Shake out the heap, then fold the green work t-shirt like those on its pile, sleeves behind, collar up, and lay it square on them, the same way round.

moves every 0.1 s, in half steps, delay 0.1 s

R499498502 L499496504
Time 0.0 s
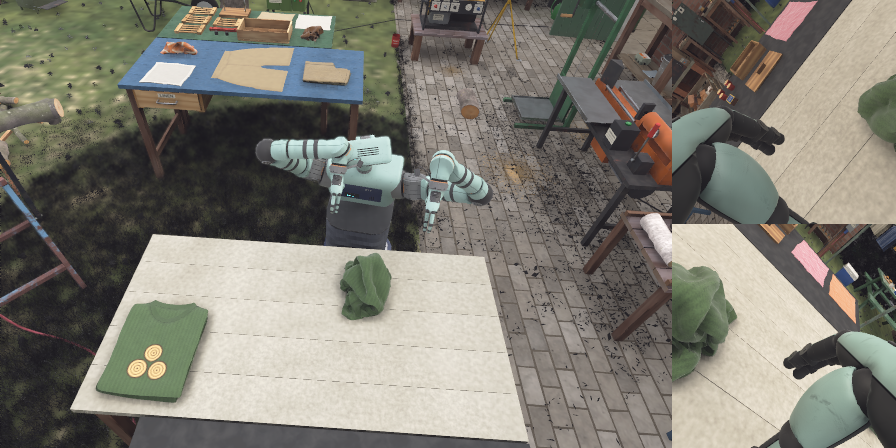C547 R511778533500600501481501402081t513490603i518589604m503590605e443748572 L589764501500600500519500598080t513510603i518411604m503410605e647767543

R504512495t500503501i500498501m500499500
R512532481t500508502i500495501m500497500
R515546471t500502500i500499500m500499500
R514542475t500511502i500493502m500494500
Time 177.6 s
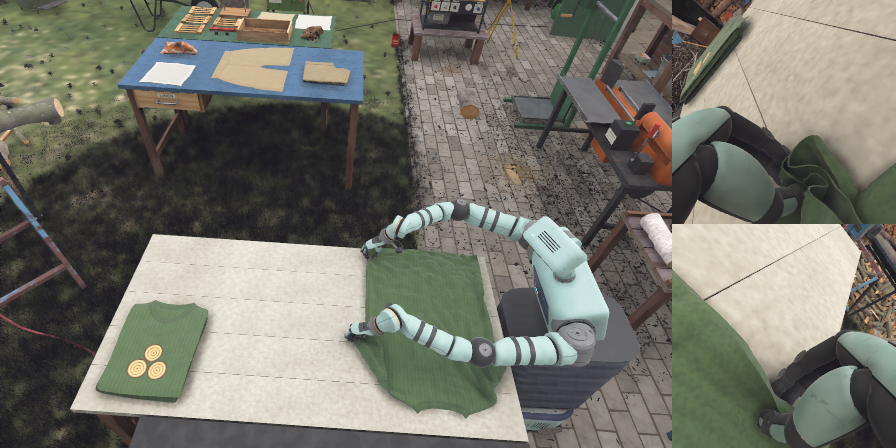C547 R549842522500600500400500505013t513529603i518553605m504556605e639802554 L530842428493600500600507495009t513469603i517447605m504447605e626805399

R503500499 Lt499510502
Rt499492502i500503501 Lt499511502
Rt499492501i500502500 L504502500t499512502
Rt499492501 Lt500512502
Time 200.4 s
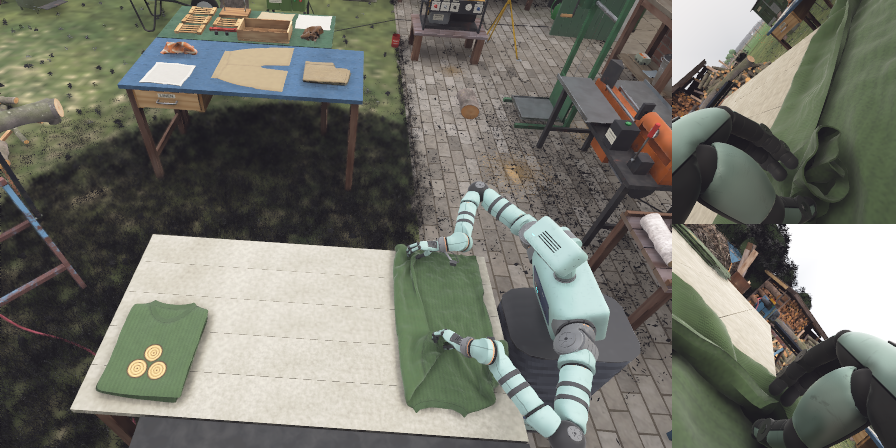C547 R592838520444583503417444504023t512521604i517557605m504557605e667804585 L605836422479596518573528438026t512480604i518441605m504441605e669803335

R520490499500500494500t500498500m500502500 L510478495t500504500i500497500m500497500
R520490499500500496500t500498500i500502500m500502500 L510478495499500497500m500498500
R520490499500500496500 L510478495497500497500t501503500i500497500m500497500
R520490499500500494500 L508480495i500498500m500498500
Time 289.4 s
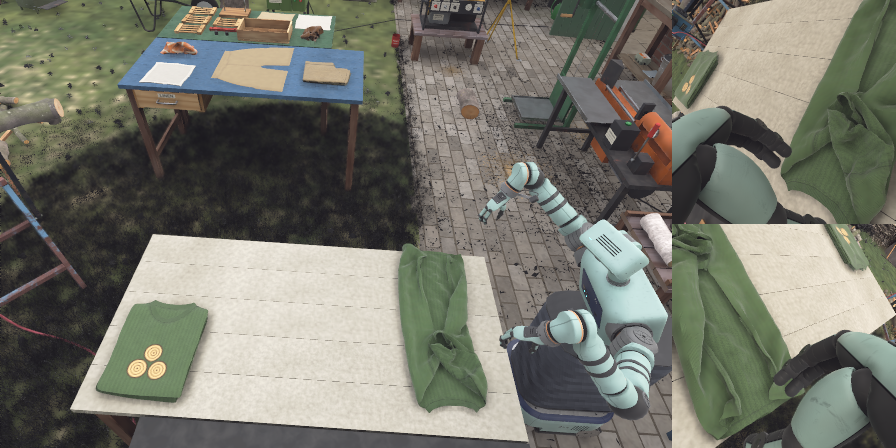C547 R653772513515599504406515469044t512511605i518568606m503568606e706767567 L639770385513599495591486462055t512494604i517427605m503427606e701772350

R508476490503506499500 L531484469
R507482492501506498500 L524488475499498497500
R506488496 L514492486
hold
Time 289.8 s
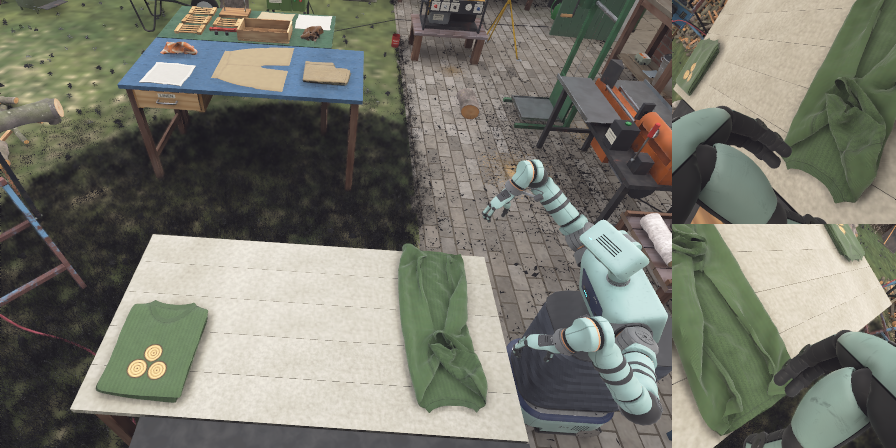C547 R654767510517598505405518474044t512511605i518568606m503568606e706762563 L645768378516599495592484464055t512494604i517427605m503427606e707770346

L503496503
hold
hold
hold
hold
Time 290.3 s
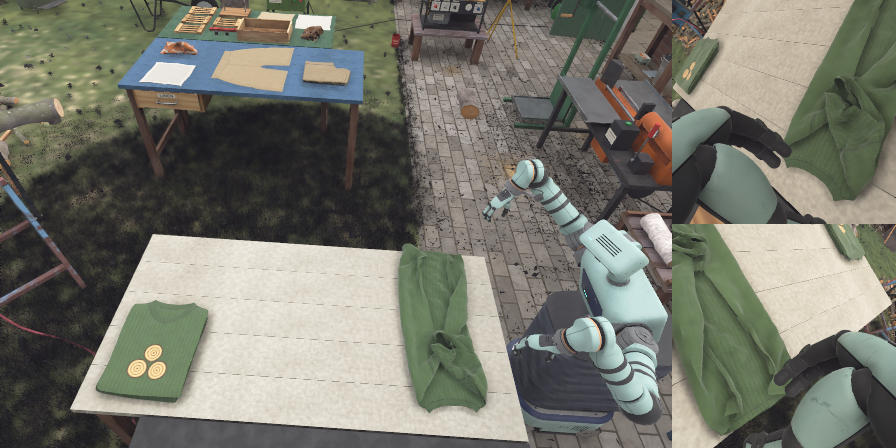C547 R654767510517598505405518474044t512511605i518568606m503568606e706762563 L645768378516599494592483464055t512494604i517427605m503427606e707770346

R504498501
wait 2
R498504499499500502500 L497504507499500502500
R493514495499502502500 L490514515499502502500t500499500
R490522492499502502500 L484522524501506503500m501501500
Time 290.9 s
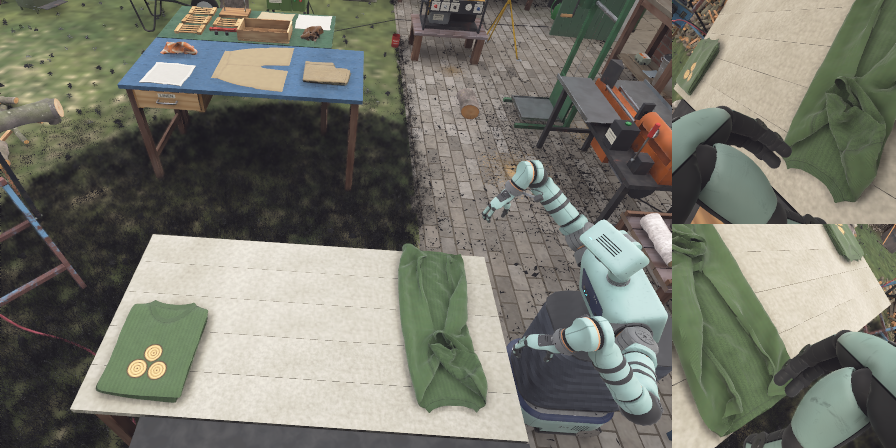C547 R654768510516599504405517474044t512511605i518568606m503568606e706762563 L645769379515599494592484464055t512494604i517427605m503427606e707770346

R486528491499504504500t500501500i500499500m500499500 L481526527501506503500
R485532488499504504500 L478530530501506503500i500501500
R484536485500504504500 L476534536503508503500i501500500
R480540484500506504500t500501500i500499500m500499500 L472538541503508503500t501495500i500503500m500502499
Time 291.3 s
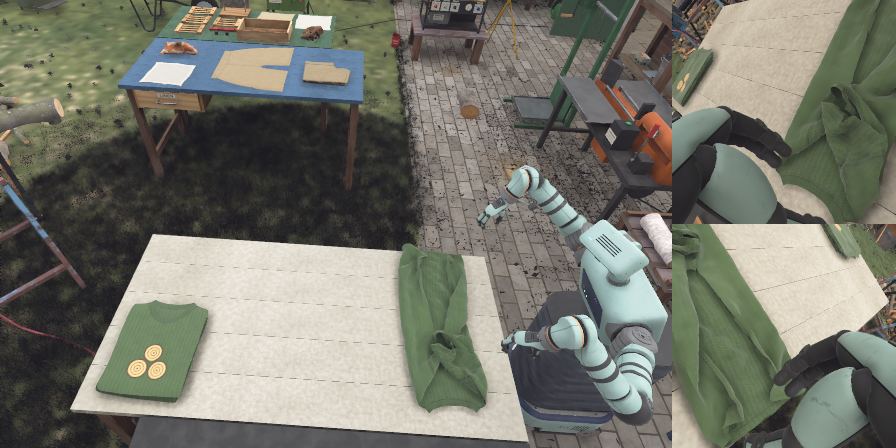C547 R650776508514599504404515477043t512512605i518567606m503567606e704766563 L639776385513599494590486459054t512494604i517427605m504427606e704774347

R478544485499506504500 L469542542503508503500t500499500i500502500m500502500
R479548483498506506500t501505499i500497499m500498499 L466546545502510505500t500495500i500503500m500502500
R477548483498506506500t500502500i500498500m500498500 L465548547502512505500t500499500i500500499m499500500
R475550482498506506500t500506499i500496499m500497499e473536492 L465548547502512505500t500501500i500501500m500501500
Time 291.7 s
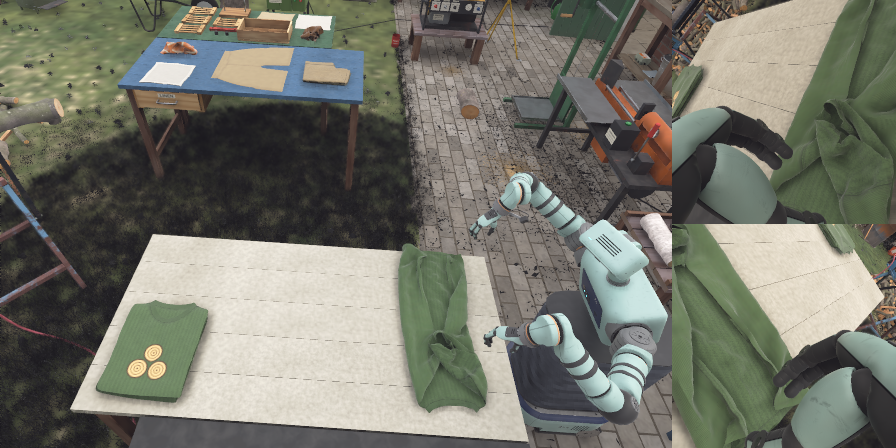C547 R644786504511599503402511482039t513514604i518565605m503566605e701771563 L632786394510599495587489453048t513491605i518430605m504429605e698779349

R475552482500506506500t500501500i500499500m500498500e474540490 L465548549502510505500t500501500e482520514
R475552480500506506500t500504500i500497500 L465550549502510505500m500501500e464532527
R475550480498506506500t500499500i500500501m500499500 L465548549502510505500t500499500i500501500e461546530
R473552481498506506500t500503500i500498500 L463552548502510505500m500501500e465540532
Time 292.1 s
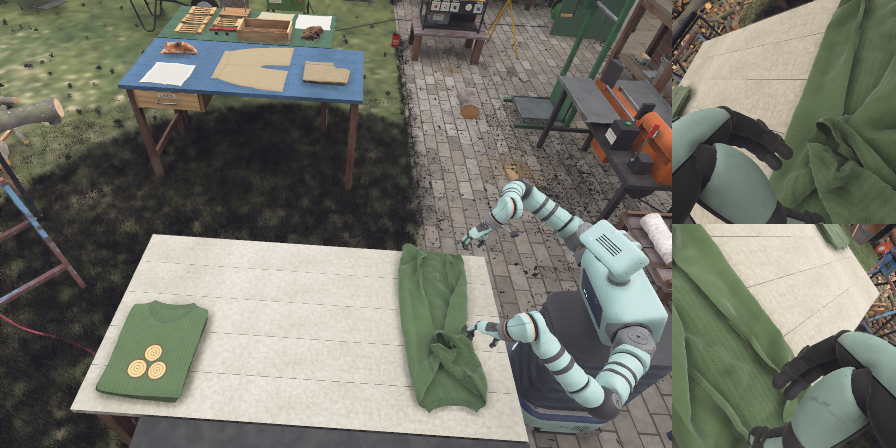C547 R638798499507600502401507486033t513517604i518563605m503564605e696778561 L623798405507600496583492445048t513491605i518430605m504430605e692785353

R475548482500506506500t500499500i500499500m500499500 L465548547502510505500
R479546481500506506500 L469544544502510505500m500501500
R481546482499506504500t500499500m500498500 L471542543502510505500
R480542484499506504500t500503500i500498500m500499500 L472540541503508503500t500499500i500501500m500501500
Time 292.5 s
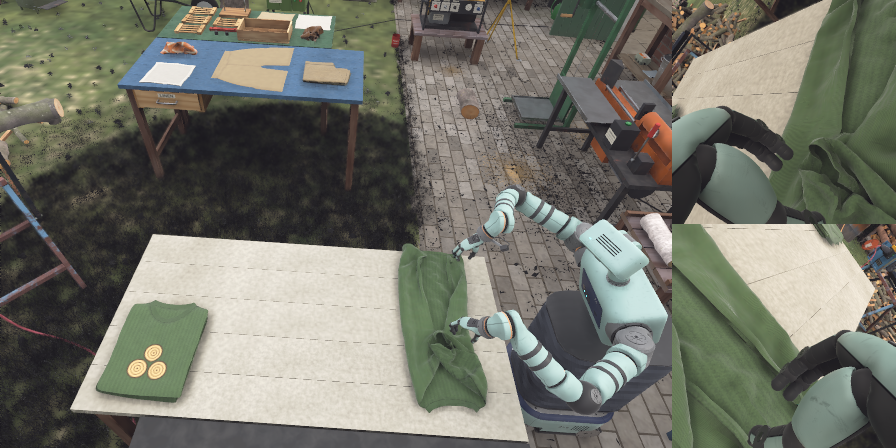C547 R632810495504600501400504491032t513517604i517561605m503563605e692784559 L615809415503600497579496439047t513490605i518431605m504431605e685792360

R482538487499504504500t500501500i500499500m500499500 L473538537503508503500
R483534487500504504500t500504500i500497500 L475532531502508505500t500495500i500503500m500502500
R487528489500504504500t500500501i501500500m500499500 L481526527500506504500t500499500i500501500m500501500
R490522492499504504500i500501500 L485522522501504503500
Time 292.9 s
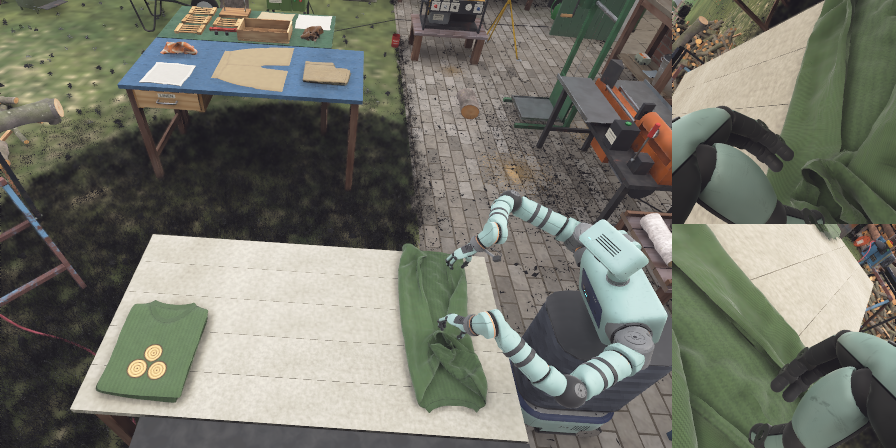C547 R627819492501600501400501494029t513519604i517560605m503561605e689789556 L608818423501600499575499434043t513488605i518433605m504432605e681798366

R494516493t500499500 L488516519501504503500
R498508495
L501500503
hold
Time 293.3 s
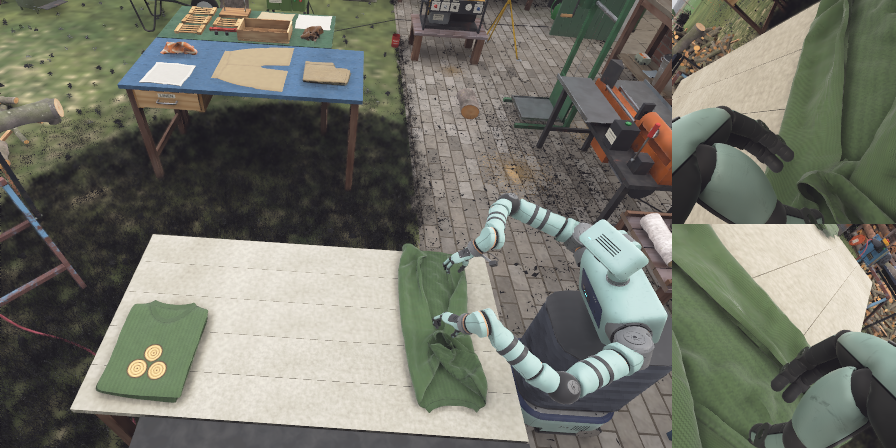C547 R626822490500600500400500496030t513519604i518561605m503561605e688792555 L606821426500600499574500433043t513489604i518433605m504432605e679800370

hold
R502502501i500499500 L502502501
R502512501i501500500m500501500 L502510501
R503520499i500499500m500499500 L504516501
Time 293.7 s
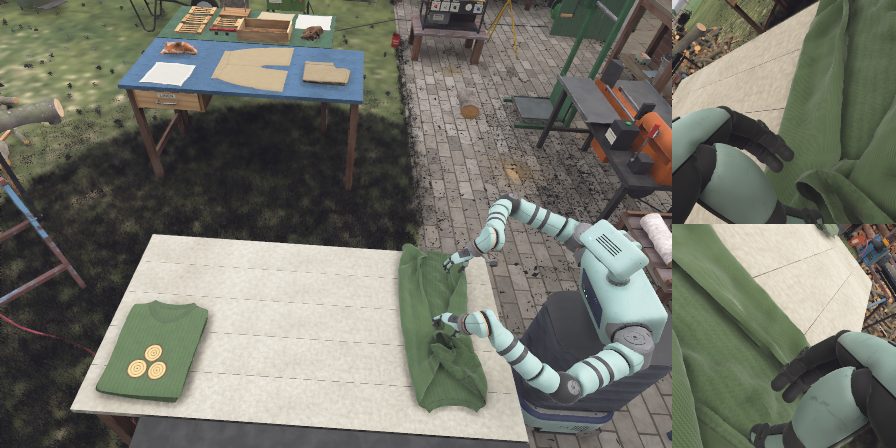C547 R626823490500600500400500496030t513518604i517561605m503561605e688792555 L606822426500600499574500433043t513489604i518433605m504432605e679801370

R503522499i500499500 L504520501
R504526500t500504500i500497500m500499500 L502524501
R504532500t500501500i500499500m500499500 L502526501
R503532497t500504499i500497499 L502528501502502501500
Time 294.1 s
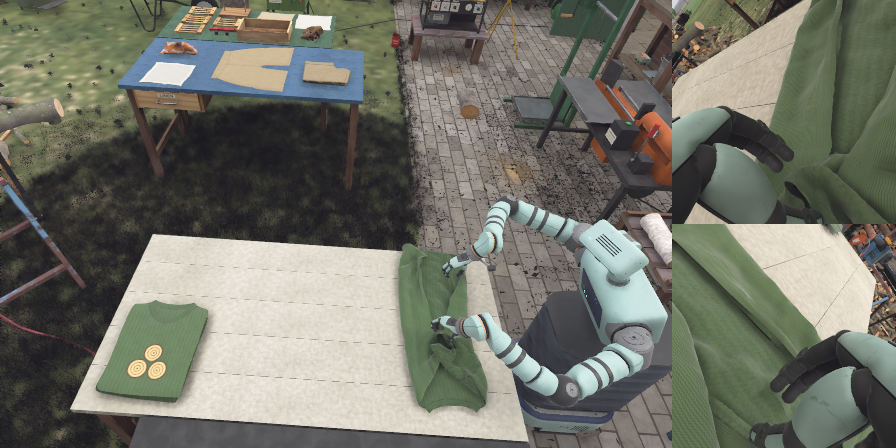C547 R626830490500600500400500496027t513520604i518559605m503560605e688795555 L606828426500600499574500433043t513489604i518433605m504432605e679804369

R503532497t500499500i500501500 L502528501
R503530499i500501500 L502524501
R503526499m500501500 L504522501
R503520499t500503500i500498500m500499500 L504518501
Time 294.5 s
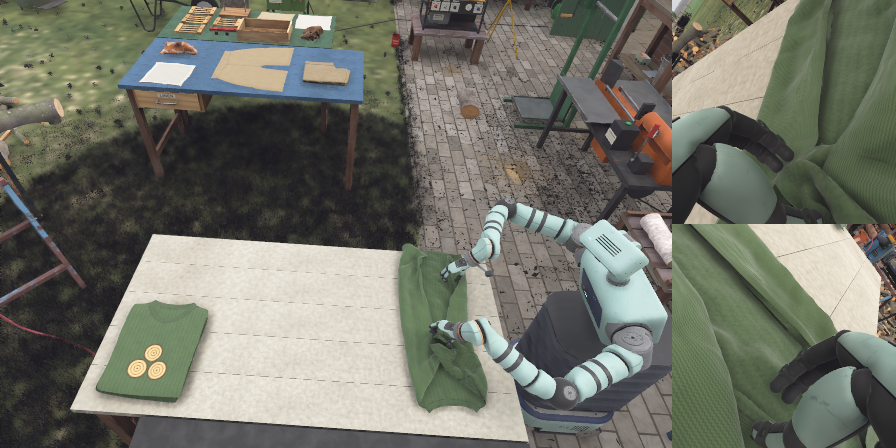C547 R626837490500600500400500496026t513520604i518559605m503559605e688800555 L606834426500600500573500432043t513489604i518433605m504432605e680808368

R503514499t500500501i500499500 L502512501
Rt500504500i500498500 L502504501
Rt500498500i500501500
Rt500499500
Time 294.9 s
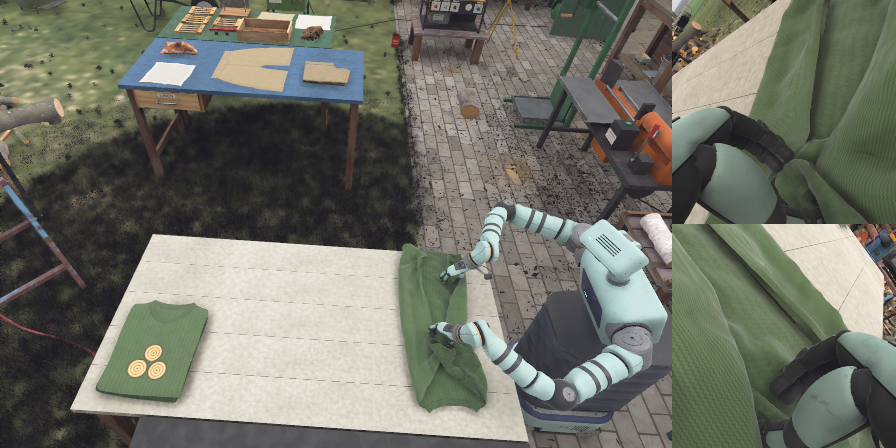C547 R626840489500600500400500496024t513522605i518558605m504559605e688802555 L605837426500600500573500432044t513489604i518433605m504432605e680809368

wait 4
L504498501
hold
L502500501
hold
hold
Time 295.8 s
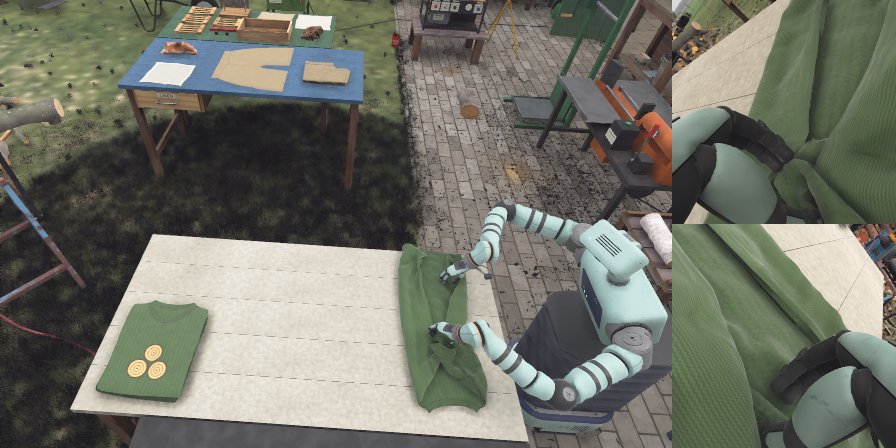C547 R626840489500600500400500496026t513520605i518559605m504559605e688802555 L606837426500600500573500432044t513489604i518433605m504432605e680810368

L503500499
hold
hold
L504498501
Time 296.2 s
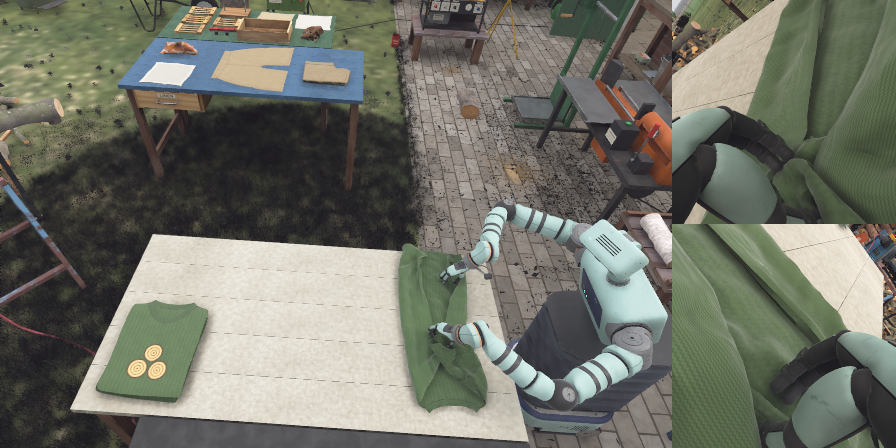C547 R626840489500600500400500496026t513520605i518559605m504559605e688802555 L606838426500600500573500432044t513489604i518433605m504432605e680810368

L504500501
L502500501
hold
L502500501
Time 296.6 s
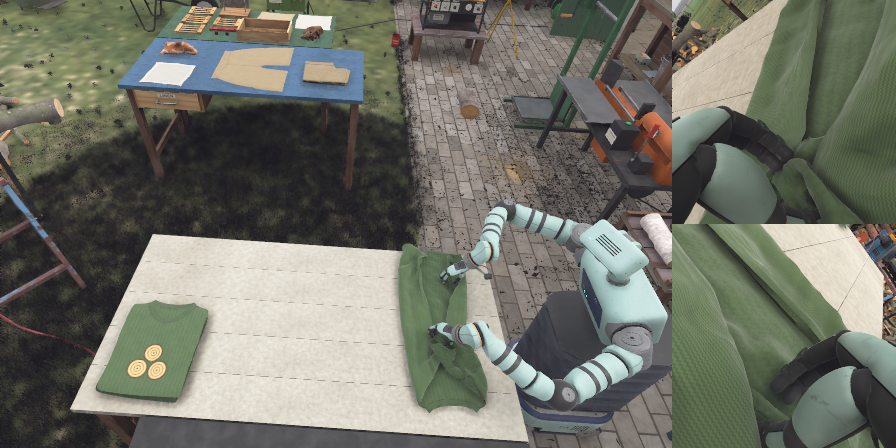C547 R626840489500600500400500496026t513520605i518559605m504559605e688802555 L606839426500600500573500432044t513489604i518433605m504432605e680810368

Lt500501500
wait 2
L503498499
L503500499
Rt500502499m500501500
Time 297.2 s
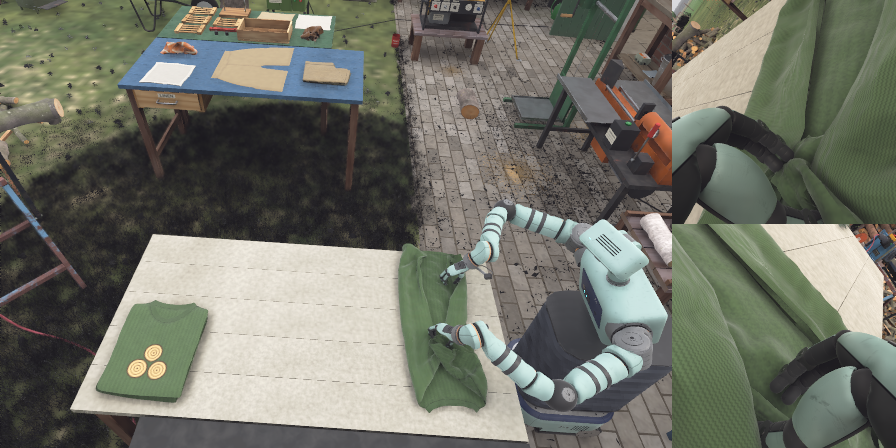C547 R626840489500600500400500496026t513520605i518559605m504559605e688802555 L605839426500600500573500432044t513489604i518433605m504432605e680810368

Rt501508499i500496500m500499500 L504500501
Rt500502500i500499500
Rt500504499i500497499 Lt501500500
Rt501512496i500492498m500495499 L503500499
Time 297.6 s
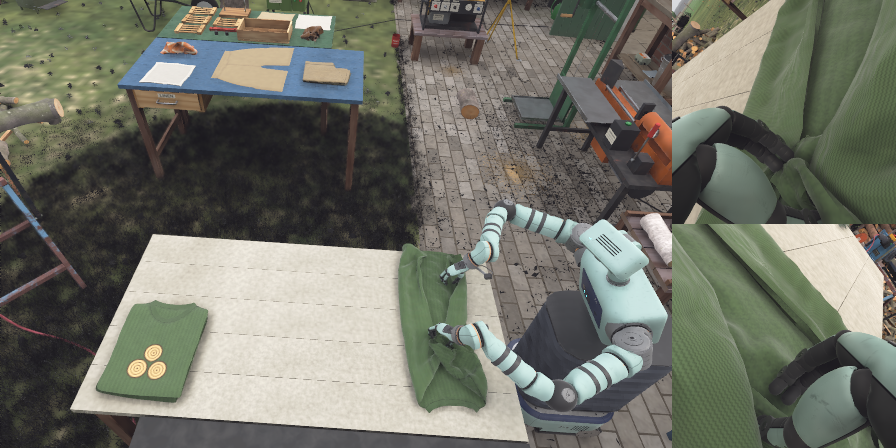C547 R626840489500600500400500496020t513525604i518557605m504558605e688802555 L606839426500600500573500432044t513489604i518433605m504432605e680811368

Rt499500500i500498500m500497500
Rt500506499i500496500 L502500501
Rt499494502i500503501m500500501
Rt500498501i500501501 Lt500499500
Rt501508498i500494498m500496499 L502500501
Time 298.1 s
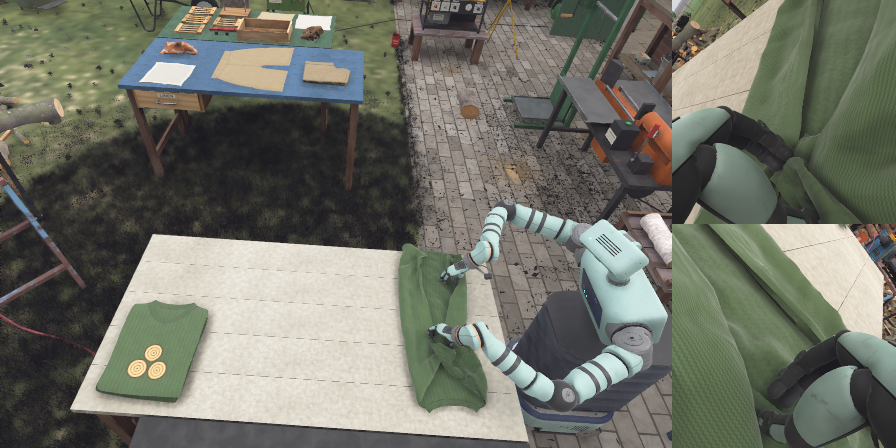C547 R626840489500600500400500496013t513529603i518553605m504555605e688802555 L606840426500600500573500432044t513489604i518433605m504432605e680811368

Rt500499500i500501500m500499500 Lt499499500
Rt501509497i499494498m500496499 L503500499
Rt499496502i500502502m500499501
Rt500501500i500499500m500499500 L502500501
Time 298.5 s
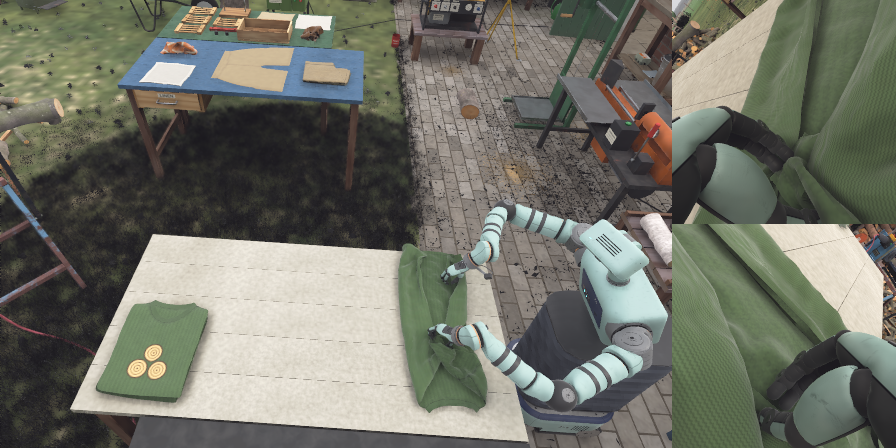C547 R626840489500600500400500496006t513532602i517550604m504552605e688802555 L606840426500600500573500432044t513489604i518433605m504432605e680811368

Rt501513495i500491497m500495498
Rt500499501i500499500m500499500
Rt500506498i500495499m500497499 L503500499
Rt501510496i499492497m500496499 L503502499
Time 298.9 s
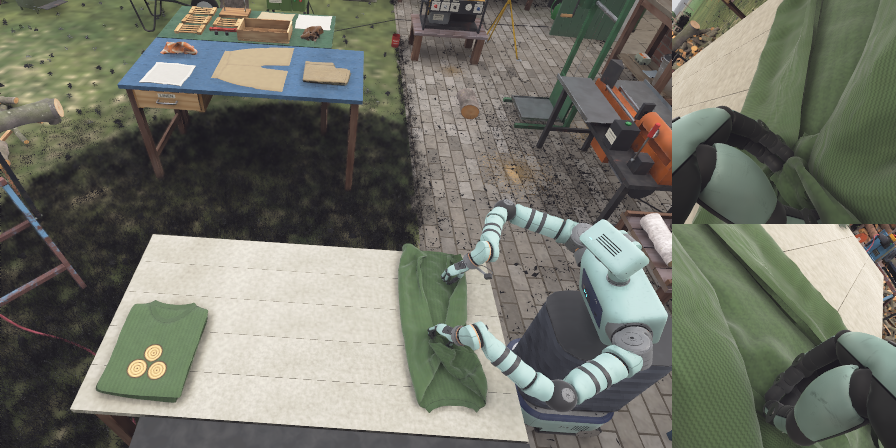C547 R626840489500600500400500496000t513536602i518547604m504549604e688802555 L606840426500600500573500432044t513489604i518433605m504432605e680811368

Rt503521489i499485493m500492497
L502500501
Rt505524485i499481490m501492496
Rt506524484i499479489m501492496
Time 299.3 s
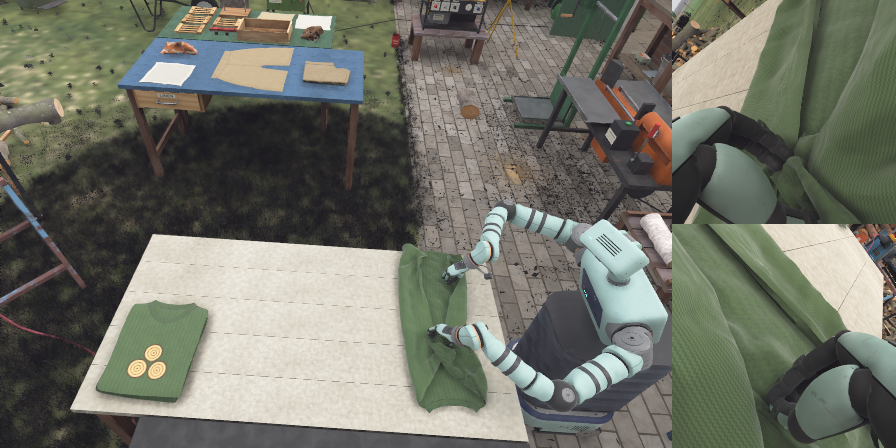C547 R626840490500600500400500496000t512542600i517545603m503545603e688802555 L606841426500600500573500432044t513489604i518433605m504432605e680811368

Rt506524484i499479488
Rm500491496
Rt501491505i500504503m499503503
Rt501494505i500502503m499500503 L503502499
Ri500500502m499499502
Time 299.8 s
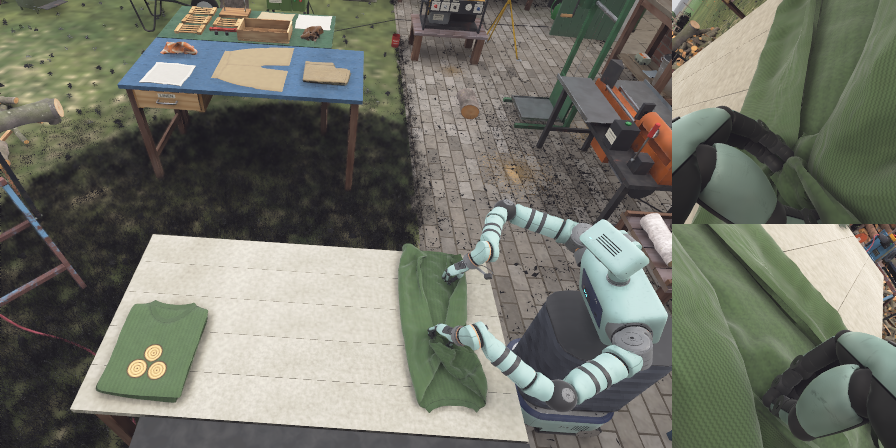C547 R626840489500600500400500496000t512541601i518545605m504545604e688802555 L606841426500600500573500432044t513489604i518433605m504432605e680811368

Rt501500502i499494499m500496500
Rt501503500i499493498m500494499
Rm500494500 Lm499500499
Rt501505499m500496499
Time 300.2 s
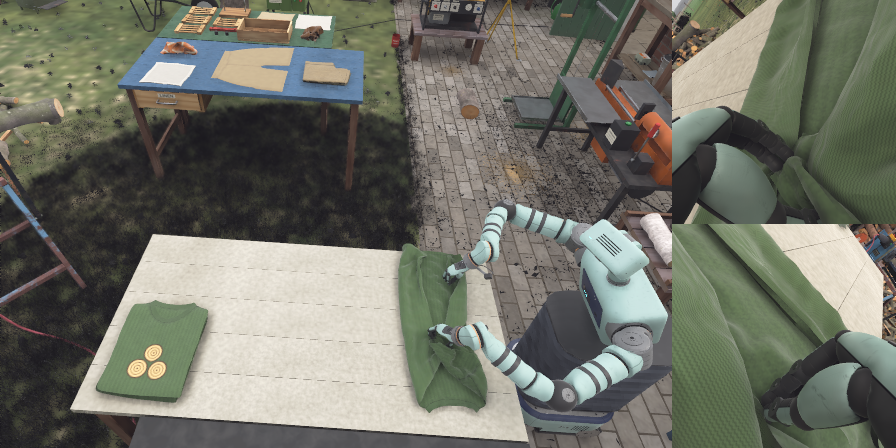C547 R626840490500600500400500496000t512537605i518544606m503543606e688802555 L606841426500600500573500432044t513489604i518433605m504432605e680811368

Rt503519492i499487494m501494496
Rt505534481i497478488m501489492 L502500501
Rt507542472i495472483m502485490 Lm500500501
Rt506536475i494478487m501486491
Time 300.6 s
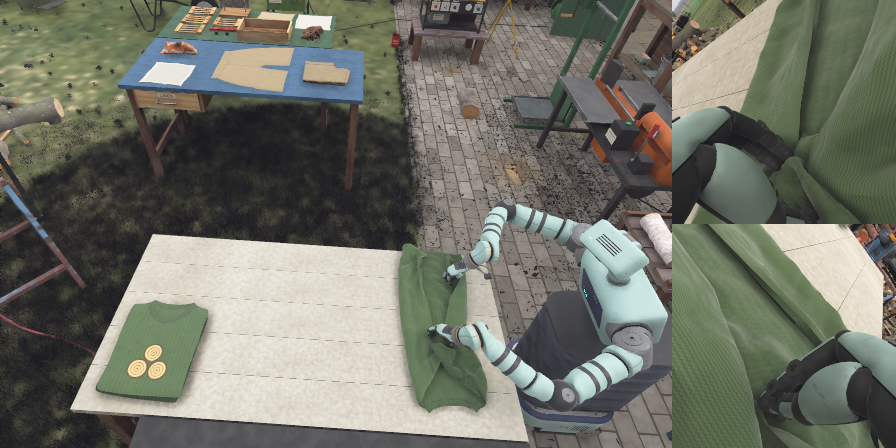C547 R626840490500600500400500496000t513543603i520538604m504541605e688802555 L606841426500600500573500432044t513489604i518433605m503432604e680811368

R500492500t506533477i496478486m501486492 L503502499m501501501
R499488502
R499484504t508528479i496477484
R496482505t508529478i496477484m502487492
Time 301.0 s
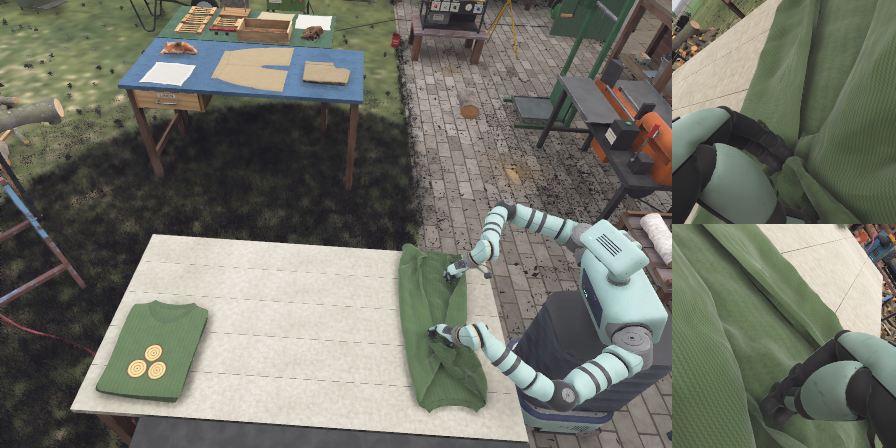C547 R626839490500600500400500496000t511550601i518537604m503539604e688801555 L606841426500600500573500432044t513489604i518433605m503432605e680811368

R493482506i496477485
R493484506t508527480m501493496
R491488507
R488494508t502485505i500505502m499508504
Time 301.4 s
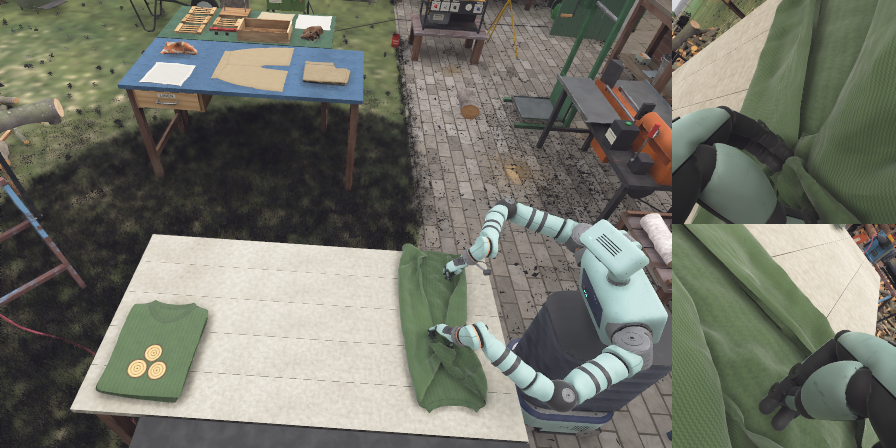C547 R624836491500600500400500496000t511552600i518537604m504534602e688800555 L606841426500600500573500432044t513489604i518433605m504433605e680811368

R488498508t502484504i500505502
R490500509t501485504i500504501m499509503
R490500509i501502500 Lt500499501
R488502508t500490504i501501499m498509503
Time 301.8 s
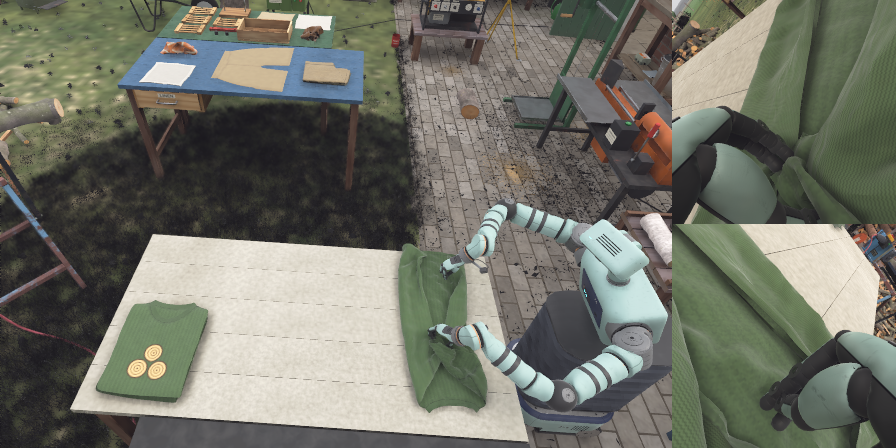C547 R621836493500600500400500496000t511547600i518541605m504533600e688800555 L606841426500600500573500432044t513489604i518433605m504433605e680811368

R490502509t500491505i501502499
R493502506m498508504 Lm500500501
Rt499489505m498508505 Lm500499500
Rt499487504i501504500
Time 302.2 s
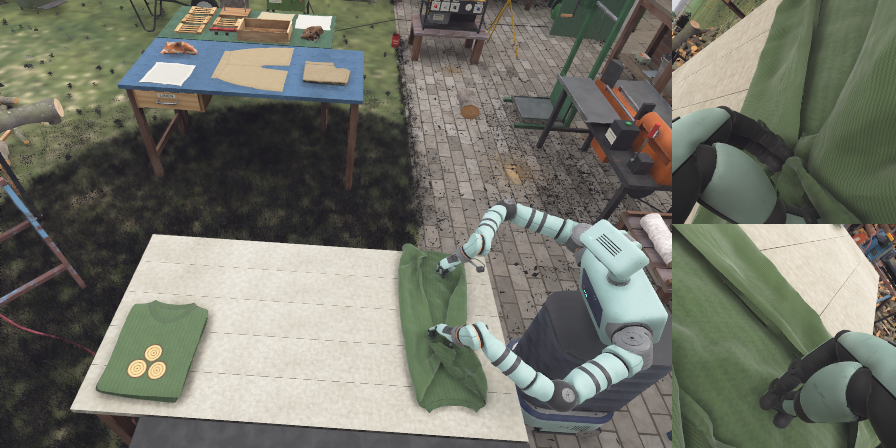C547 R619837495500600500400500496000t511547602i519540604m504535600e688801555 L606841426500600500573500432043t513489605i518433605m504432605e680811368

R502498501t499488504 Lt500500499
Ri502503501 L502502501
Rt498488504 Lm500501500
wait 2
R500498500t497488503
Ri501503501
hold
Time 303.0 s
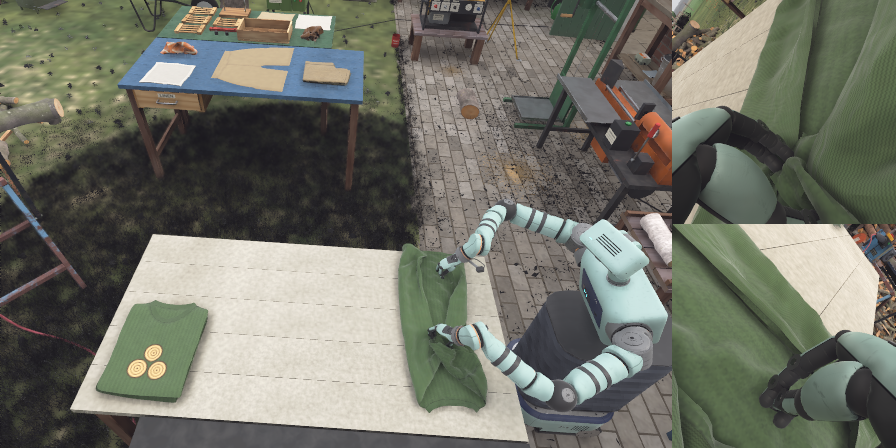C547 R619837495500600500400500496000t512547602i520541603m503536601e688801555 L606841427500600500573500432044t513489604i518433605m504432605e680811368

R503496499t496489503i502503501
Rt496492502i502501501m499505503
L503502499
hold
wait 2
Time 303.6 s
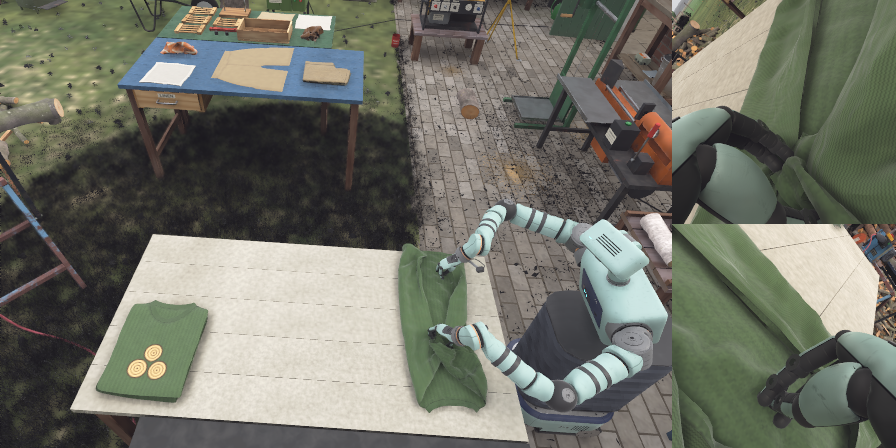C547 R619837495500600500400500496000t512546602i522541604m503536601e688801555 L606841426500600500573500432044t513489604i518433605m504432606e680811368

Ri500501500
hold
Lt501499501m500500501
hold
Ri501499499m499506502
R503496497t496490503i500502501m499508503
R507496494t496487503i501505501m499509503
R509496493t496480504i501511502m499514504 Lm500500499
R511494493t495484504i500507501m499510504
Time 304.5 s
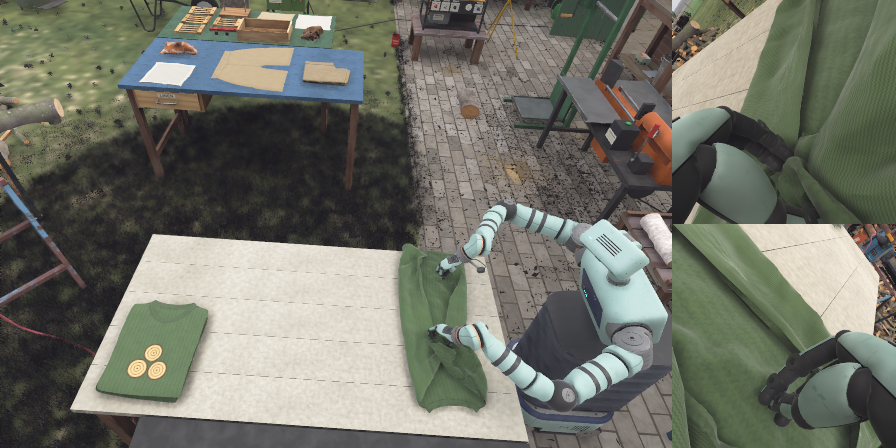C547 R620837494500600500400500496000t513545602i522543604m504537601e687801555 L606841426500600500573500432044t513489605i518433605m503432606e680811368

R511494493t495481503i500510501m499514503
R508494495t498493501i499503500m500505501
R507496494t501492499i499506500m500508500 Lt500500499
R509496493t502498499i499501500m501502500
